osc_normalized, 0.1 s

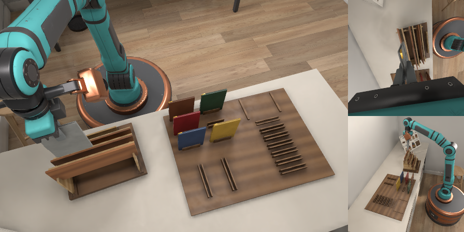R 621 -273 374, 0 1 -100, -99 15 0, 6. Base. Camera 998 -154 930, -45 23 -86, 47 88 -1

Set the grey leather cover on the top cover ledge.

[0.000, -0.017, -0.083, 0.000, 0.000, 0.000, 1.00, 0.000, 0.000, 0.000]
